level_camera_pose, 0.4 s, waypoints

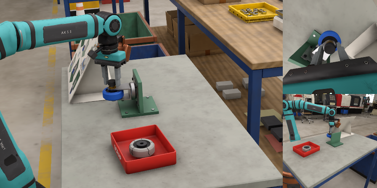R -148 644 1645, 0 100 0, -88 0 48, 41. Camera 763, -2 39 92, 100 6 0
R463661661500600500412500548041

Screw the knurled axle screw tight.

R463661661500600500408500540001
